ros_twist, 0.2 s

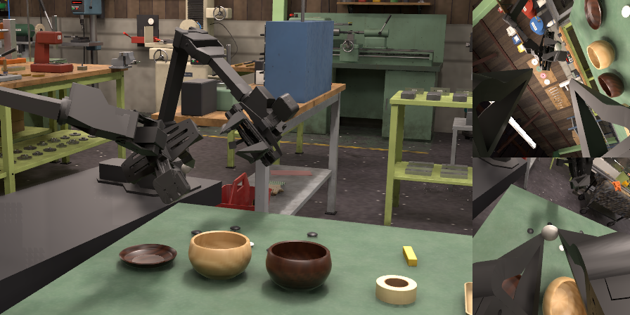R 423 4 162, 1 86 -51, 75 34 58, 20. L 432 177 187, -1 -100 2, 70 -2 -71, 50. Camera 1061 -1033 448, -45 87 -21, 89 46 1

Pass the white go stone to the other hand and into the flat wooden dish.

right_twist: {linear: {x: -0.014, y: -0.080, z: -0.031}, angular: {x: -0.65, y: -0.03, z: 0.00}}
right_gripper: {position: 0.010}
left_twist: {linear: {x: 0.000, y: 0.000, z: 0.000}, angular: {x: 0.00, y: 0.00, z: 0.00}}
left_gripper: {position: 0.050}
